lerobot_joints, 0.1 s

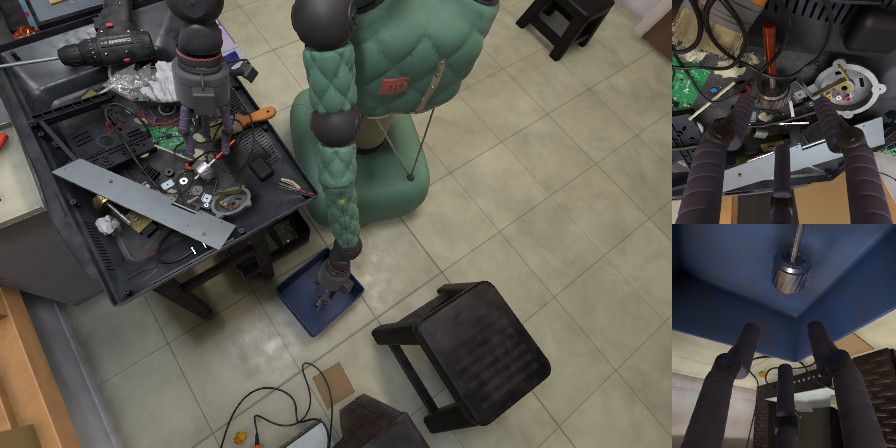R joints 25 117 22 15 -114 24 79, 515 -243 125, 34 -28 -90, 4 96 -28, 44. L joints -71 71 11 67 -32 39 65, 289 -449 668, 29 -16 -94, 49 87 0, 55. Torso joints 15. Camera 702 -365 1251, -34 18 -92, 22 97 10
{"right_j1.pos": 25.5, "right_j2.pos": 117.3, "right_j3.pos": 21.8, "right_j4.pos": 15.0, "right_j5.pos": -114.4, "right_j6.pos": 24.2, "right_j7.pos": 79.5, "right_grip.pos": 44, "left_j1.pos": -71.2, "left_j2.pos": 70.6, "left_j3.pos": 11.2, "left_j4.pos": 67.5, "left_j5.pos": -31.5, "left_j6.pos": 39.5, "left_j7.pos": 65.0, "left_grip.pos": 54, "t1.pos": 15.1}

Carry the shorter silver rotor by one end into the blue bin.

{"right_j1.pos": 25.5, "right_j2.pos": 117.3, "right_j3.pos": 21.8, "right_j4.pos": 14.9, "right_j5.pos": -114.4, "right_j6.pos": 24.2, "right_j7.pos": 79.5, "right_grip.pos": 44, "left_j1.pos": -71.2, "left_j2.pos": 73.3, "left_j3.pos": 10.6, "left_j4.pos": 64.6, "left_j5.pos": -32.2, "left_j6.pos": 39.6, "left_j7.pos": 65.4, "left_grip.pos": 54, "t1.pos": 15.1}
